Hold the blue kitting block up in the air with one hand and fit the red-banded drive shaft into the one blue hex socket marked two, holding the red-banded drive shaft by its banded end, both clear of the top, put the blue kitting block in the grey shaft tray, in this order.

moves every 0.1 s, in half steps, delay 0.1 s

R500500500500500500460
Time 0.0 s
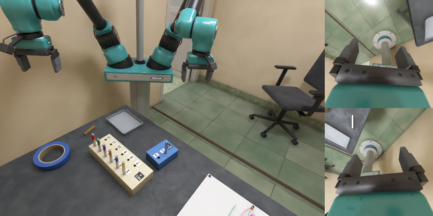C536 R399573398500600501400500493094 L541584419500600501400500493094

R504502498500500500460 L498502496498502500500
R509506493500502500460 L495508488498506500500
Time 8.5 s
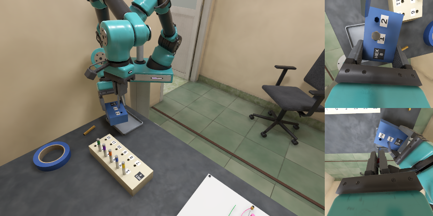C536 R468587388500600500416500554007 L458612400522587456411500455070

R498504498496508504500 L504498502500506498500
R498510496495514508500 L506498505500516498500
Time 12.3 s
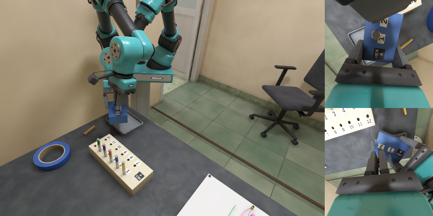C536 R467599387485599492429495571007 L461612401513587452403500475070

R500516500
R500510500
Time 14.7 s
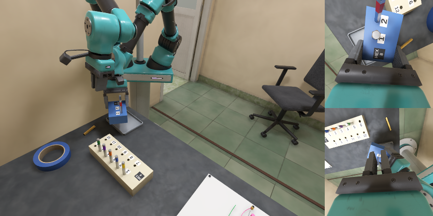C536 R448581386486599492429495571013 L461613401512587452403500476070

hold
hold
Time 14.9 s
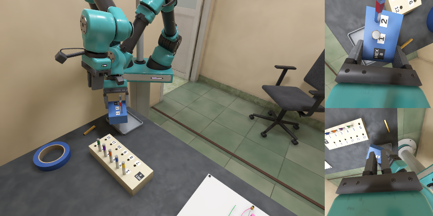C536 R447581386486599492429495571013 L461613401512587452403500476070

hold
L500500502498496500500
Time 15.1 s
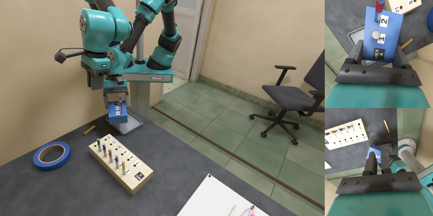C536 R447581386486599492429495571013 L461613401512587452403500476070

L500504504498490500500
L499508508498484498500
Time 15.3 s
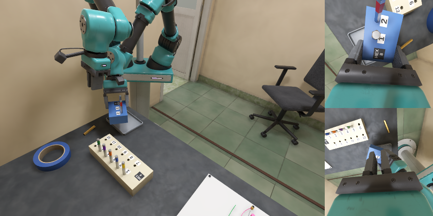C536 R447581386485599492429495571013 L461613402514586452404500472070

L499512512498478498500
R498500500 L499516516496472498500
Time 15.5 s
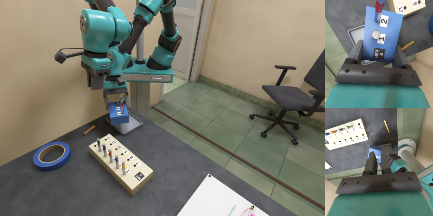C536 R447581386485599492429495571013 L461615403519586452407500464070

L500520518496466498500
L500522518496464498500
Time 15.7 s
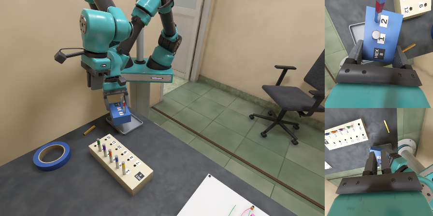C536 R447581386485599492429495571013 L461616404523585453410500456070

L500522518496466498500
L500524518498470498500
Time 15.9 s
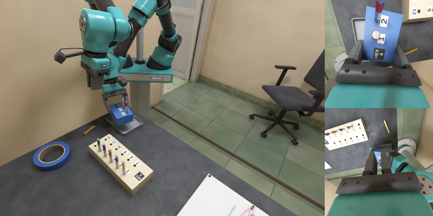C536 R447581386485599492429495571013 L461620407531585457419500441070

L499528516498472498500
L499530510498480500500
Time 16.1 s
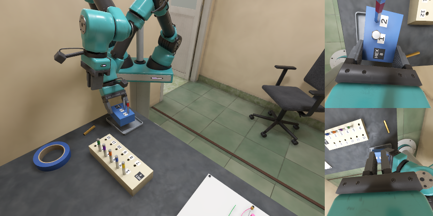C536 R447581386485599492429495571013 L461622408535584459424500435070

L499532506498488500500
L500528504
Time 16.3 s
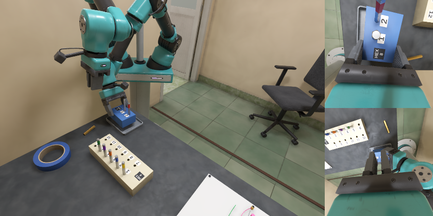C536 R447581386485599492429495571013 L461626409538584461429500430070

L500522502500498498500
L500512500
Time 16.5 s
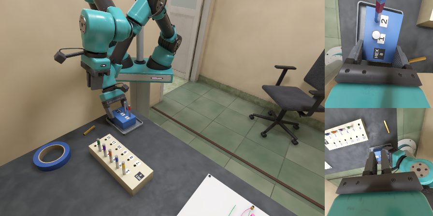C536 R447581386485599492429495571013 L461629410538584462430500429070

L498506500
hold
